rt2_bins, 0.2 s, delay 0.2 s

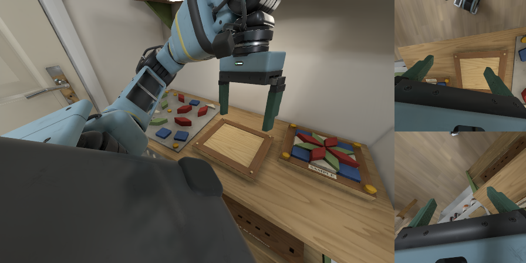R 412 -132 1062, 0 0 -100, 0 100 0, 110. L 371 281 1041, -2 -21 -98, -20 96 -20, 110. Base. Head 68 39. Camera 181 80 1204, 29 72 -63, 93 -37 0

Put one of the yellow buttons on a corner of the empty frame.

0 128 128 128 128 128 128 0 115 150 113 129 130 150 0 128 128 128 128 128
